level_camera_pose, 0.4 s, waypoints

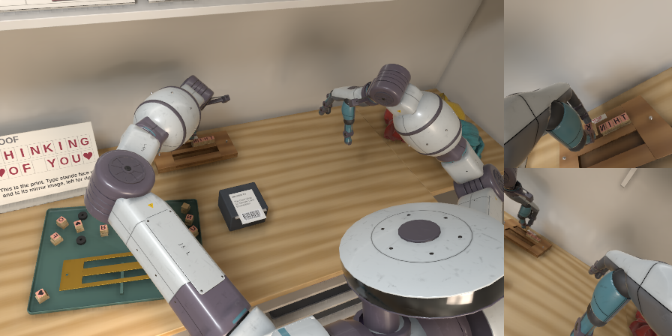R 356 772 951, 0 100 0, -39 0 92, 119, tips 21 -14 152, 30 130 154, 6 130 155. L -104 933 1033, 4 100 -8, 46 -9 -89, 4, tips 22 -41 153, 24 -74 154, 9 -55 79. Base. Camera 1018, 9 72 69, 99 -12 0
R589693488500600500461500592119t500500500i500500500m500500500 L474733508504600492546491411004t500500500i500500500m500500500 B500500500

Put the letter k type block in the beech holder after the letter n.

R589693487 L474735508503600493546492412000t502485495i502515495
